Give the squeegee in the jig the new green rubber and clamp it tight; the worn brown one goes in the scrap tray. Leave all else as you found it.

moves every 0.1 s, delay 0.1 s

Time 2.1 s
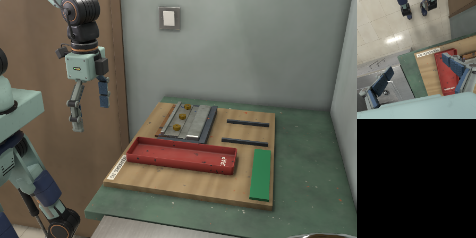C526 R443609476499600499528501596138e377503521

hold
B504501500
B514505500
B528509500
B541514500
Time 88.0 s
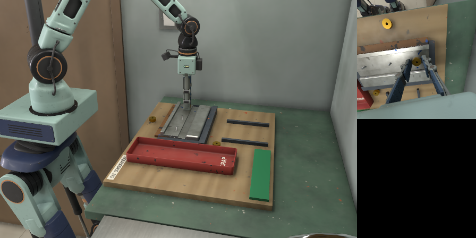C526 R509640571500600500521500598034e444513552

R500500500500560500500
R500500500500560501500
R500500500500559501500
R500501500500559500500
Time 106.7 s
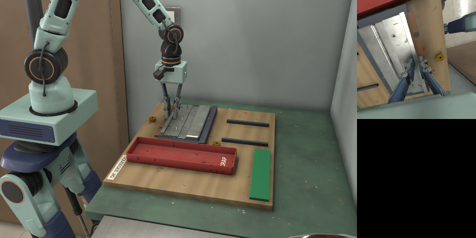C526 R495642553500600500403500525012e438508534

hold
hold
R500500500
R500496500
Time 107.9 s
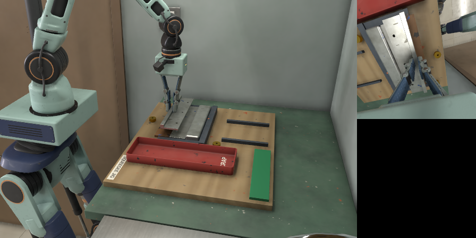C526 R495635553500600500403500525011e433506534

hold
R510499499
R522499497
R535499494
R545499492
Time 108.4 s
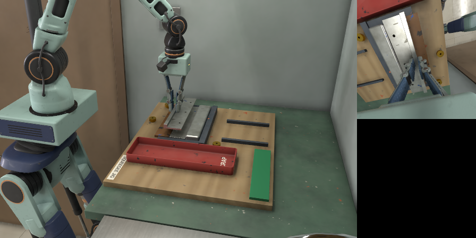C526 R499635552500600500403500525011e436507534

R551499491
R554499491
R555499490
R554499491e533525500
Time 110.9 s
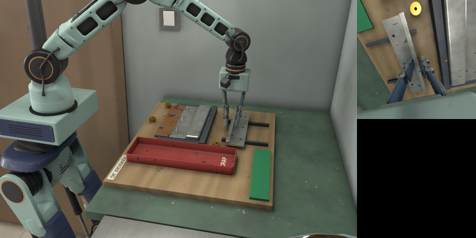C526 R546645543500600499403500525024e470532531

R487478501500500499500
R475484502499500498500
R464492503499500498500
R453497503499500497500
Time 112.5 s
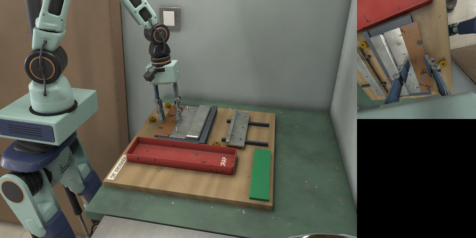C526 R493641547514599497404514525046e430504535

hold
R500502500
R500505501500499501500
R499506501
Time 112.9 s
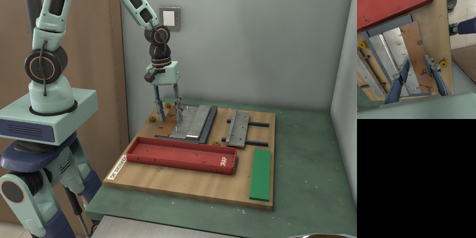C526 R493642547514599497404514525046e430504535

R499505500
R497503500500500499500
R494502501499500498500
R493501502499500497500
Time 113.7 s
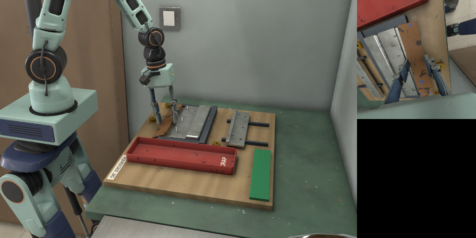C526 R490644548516599496404517524046e429504536

R501496500499500496500
R501496499499500496500
R501498499499500496512
R501499500
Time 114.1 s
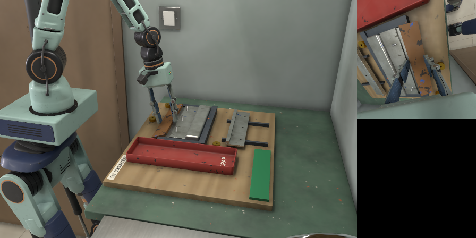C526 R490643548521598495405522523046e426503537

hold
hold
hold
hold
R497503500499501497500
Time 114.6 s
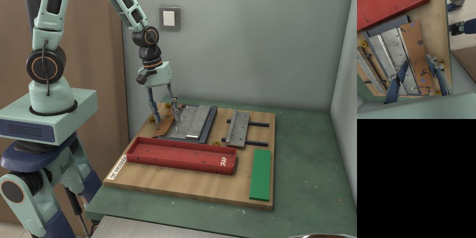C526 R491642548523597494406524523058e426503538

R495506500499501495500
R496506501499501496500
R499506501500501498500
hold
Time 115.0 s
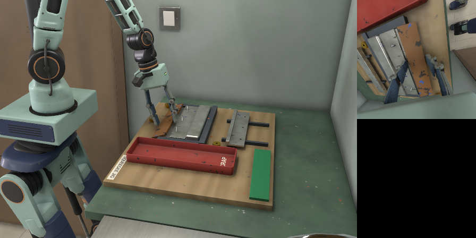C526 R489644548528596493407529524058e425503540

hold
hold
R500500500500500500480
hold
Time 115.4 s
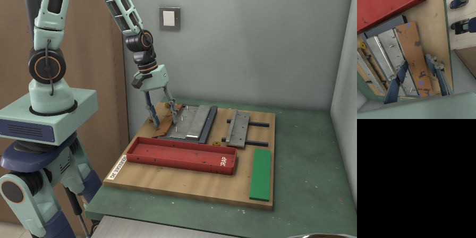C526 R489645549528596493408529525058e426503541

hold
hold
hold
hold
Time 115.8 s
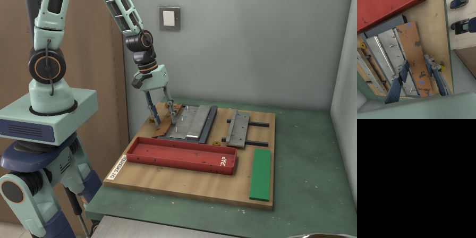C526 R489645549528596493408529524048e426503541

hold
hold
R500494500500501500500
R499487500501503500500
R498481499503509501500
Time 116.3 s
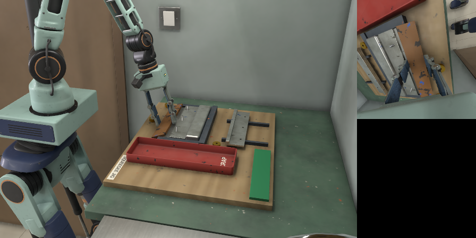C526 R489645549528596493408529525047e425503541

R498479497505515502500
R500484492506518503500
R502491484506520503500
R504496472507524503500
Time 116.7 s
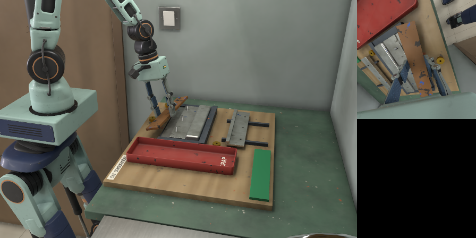C526 R488637547524597494414525544047e418501537

R505498462507530504500
R506500453508535505500
R508500448508539506500
R508500447507541506500
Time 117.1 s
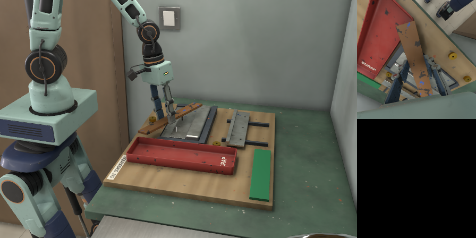C526 R490636531516599496441513579047e420501533

R507500447505541506500
R506502452503537506500
R505505458502533506500
R504507469501525504500
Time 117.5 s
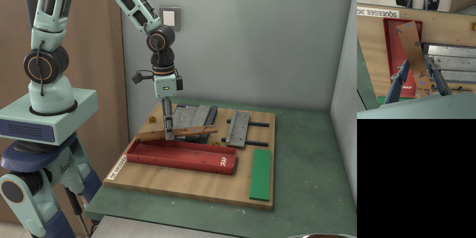C526 R493636509505600499496501600047e430504528

R503507479500517503500
R501504490500509501500
hold
hold
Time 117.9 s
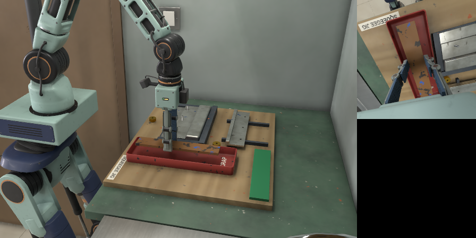C526 R494639499500600500524500597047e437507525

hold
hold
hold
R501507501
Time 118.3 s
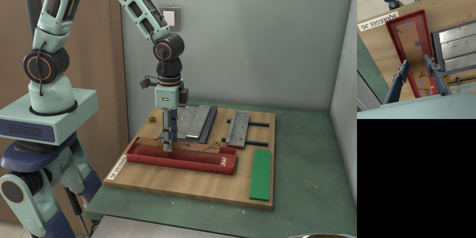C526 R494639499500600500524500597047e437507525

R501514501
R501519501
R500518501
R500514500
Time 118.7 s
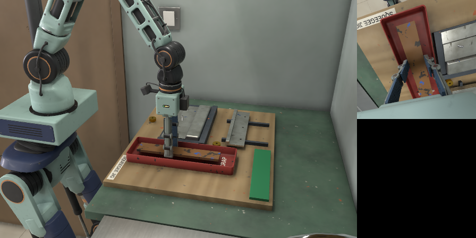C526 R494645500500600500524500597047e440509524

R499509500
R500504500
hold
R499502500
hold
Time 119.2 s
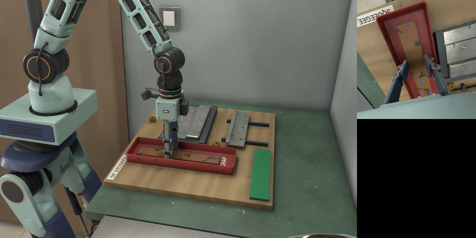C526 R494648499500600501524499597047e443511523

R499502500499500500510
R499502500499500500506
R500502500
hold
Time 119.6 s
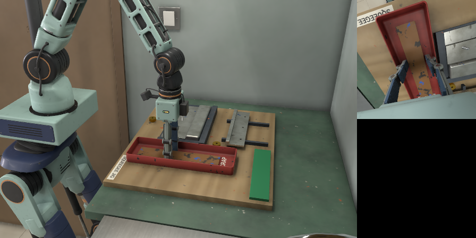C526 R494648499500600500524500597054e443511524

R500499500500499500500
R500491500500494500500
R500481500500489500500
R502475499500486500500
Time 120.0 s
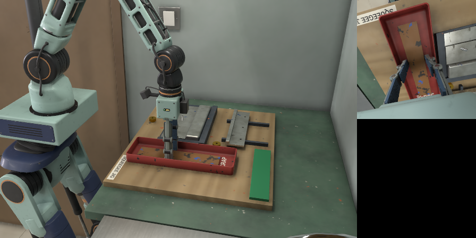C526 R494646499500600500518500598053e442510524

R505475498500483500508
R512481495500482500500
R520489492500482500500
R532496487500479501500
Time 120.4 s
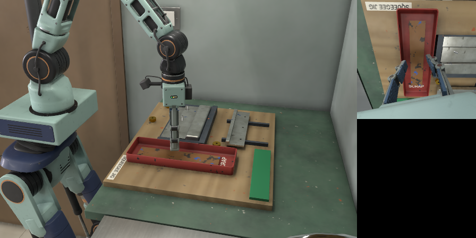C526 R497636498501600500493501600061e437507524

R541499483500475500500e529517490
R547501481500472500500
R549501480500471499500
R550501479500470499500
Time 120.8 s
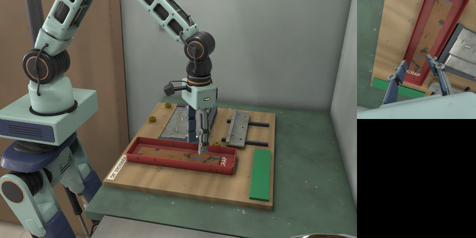C526 R516636490499600500455500590061e448514519

R551500479500470499500
R551500479500470499500
R550500479500470499500
R548500479500471498500
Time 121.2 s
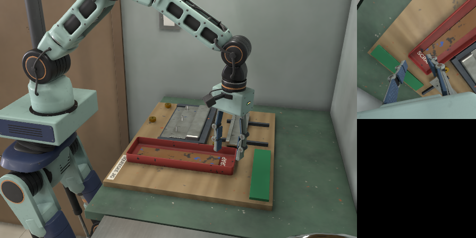C526 R537636480499600500421499561061e462528509

R544501481499474498500
R534503486499479498500
R525506491500485498500
R515509494500492499500
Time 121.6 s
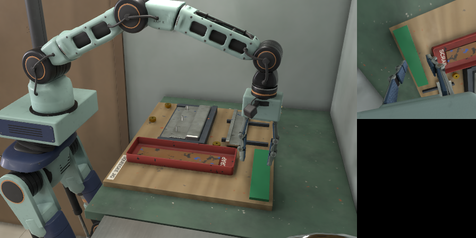C526 R554637473499600500404499529061e473546502

R507512497
R503508500499500499500
hold
hold
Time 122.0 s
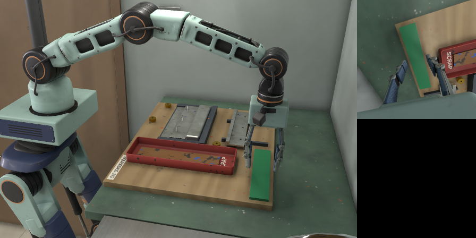C526 R557641472499600500403500525061e476553501

R500500500
hold
hold
R499506499
R498513499
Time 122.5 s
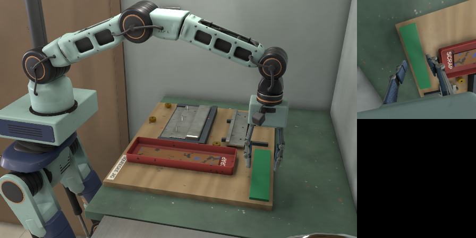C526 R557641472500600500403500525061e476552501

R499515499
R500514500
R500512500
R500510500
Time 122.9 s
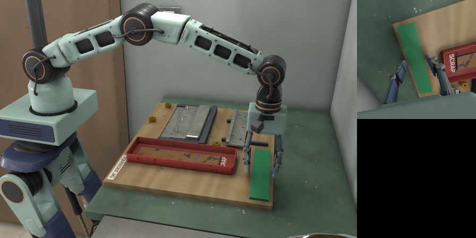C526 R556646471500600500403500525061e476554500

hold
hold
R500500500
hold
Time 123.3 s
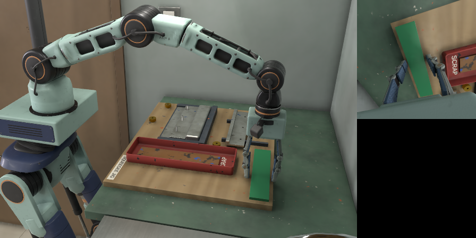C526 R556649471500600500403500525061e477555500

R500500500500500500477
hold
hold
hold
hold
